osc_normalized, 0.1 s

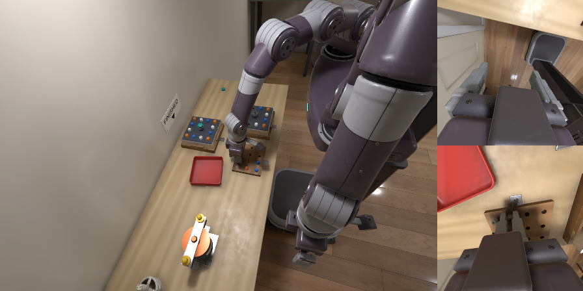R 370 153 26, 0 0 -100, -1 -100 0, 14. L 137 471 244, 0 1 -100, 0 -100 -1, 94. Base. Camera 226 624 800, 26 -54 -80, -95 -27 -12

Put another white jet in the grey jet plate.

[-0.001, 0.000, 0.050, 0.000, 0.000, 0.000, 0.99, 0.000, 0.000, 0.000, 0.000, 0.000, 0.000, -1.00, 0.000, 0.000, 0.000]
